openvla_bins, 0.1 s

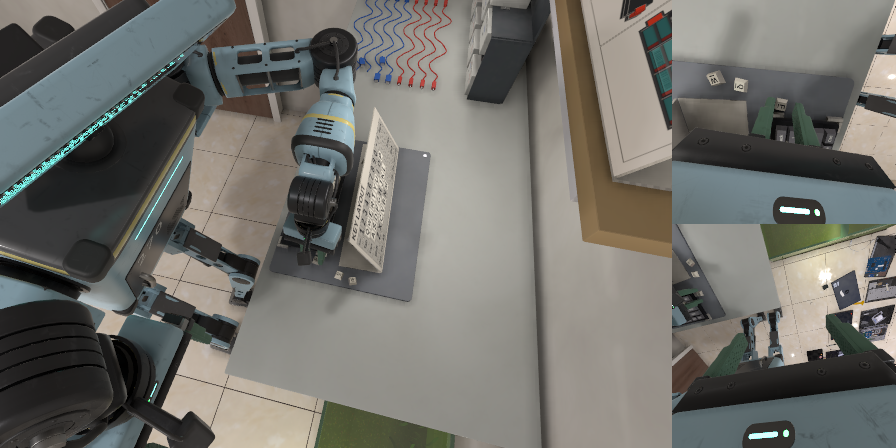R -182 192 394, 2 47 88, -24 86 -46, 110. L -51 74 784, -3 59 81, -93 -30 19, 26. Base. Camera 770, -1 -47 -88

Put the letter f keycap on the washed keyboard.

128 128 128 128 128 128 255 129 130 132 128 128 128 60 128 128 128
